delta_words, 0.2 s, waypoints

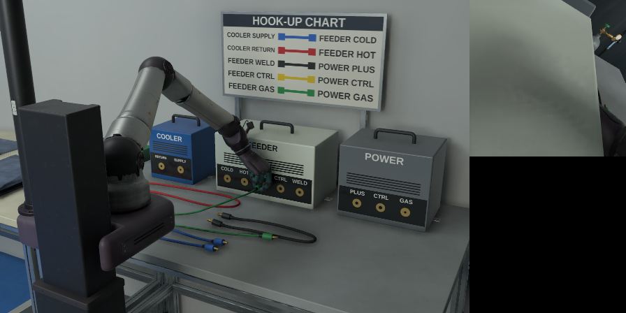R 73 665 1716, -2 97 23, 86 13 -49, 13, tips 15 32 124, 24 60 125, 6 60 125, -10 43 56, -22 42 51. Base. Camera 1547, -1 31 95, 100 2 0

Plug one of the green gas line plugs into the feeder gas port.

R right 1 away 1 tipaway 0 close 12t504524491i498488495m500488494r500499500l500500500 B500500500
